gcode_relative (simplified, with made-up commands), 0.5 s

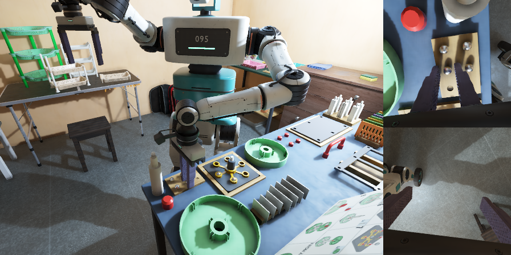R 183 -487 341, 0 0 -100, 0 -100 0, 128. L 453 13 22, 0 0 -100, -73 -69 0, 28. Base. Camera 927 127 517, -85 -18 -50, -21 98 0

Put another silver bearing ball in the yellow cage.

T2 G91 G1 X0.0 Y0.0 Z0.0 A0.0 B0.0 C0.0 S7.6
